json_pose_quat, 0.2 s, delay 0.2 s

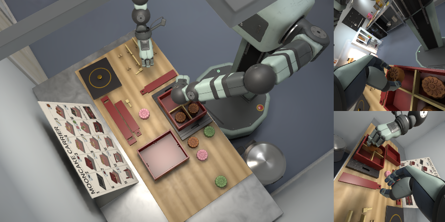R 443 -222 175, 0 0 -100, 62 79 0, 18, tips 13 24 104, 18 55 105, 4 55 105, -10 56 102. L 420 -39 133, 0 0 -100, 75 67 0, 24, tips 13 -14 105, 12 -65 106, 5 -36 57, -9 -35 51. Base. Camera 806 310 1351, -21 -26 -94, -72 69 -3
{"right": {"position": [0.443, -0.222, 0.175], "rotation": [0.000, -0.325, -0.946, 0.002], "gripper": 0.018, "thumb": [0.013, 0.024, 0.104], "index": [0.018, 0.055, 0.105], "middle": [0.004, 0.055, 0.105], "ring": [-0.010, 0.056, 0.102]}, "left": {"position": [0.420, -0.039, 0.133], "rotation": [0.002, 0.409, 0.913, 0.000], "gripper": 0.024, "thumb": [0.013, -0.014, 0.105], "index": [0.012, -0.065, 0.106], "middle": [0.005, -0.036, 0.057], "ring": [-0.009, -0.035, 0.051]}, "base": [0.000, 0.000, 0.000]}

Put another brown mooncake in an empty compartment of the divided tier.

{"right": {"position": [0.443, -0.221, 0.175], "thumb": [0.013, 0.024, 0.105]}, "left": {"position": [0.418, -0.049, 0.116], "rotation": [0.000, 0.431, 0.902, 0.001], "gripper": 0.010, "thumb": [0.013, -0.016, 0.104], "index": [0.013, -0.061, 0.105], "middle": [0.005, -0.036, 0.058], "ring": [-0.009, -0.034, 0.052]}}
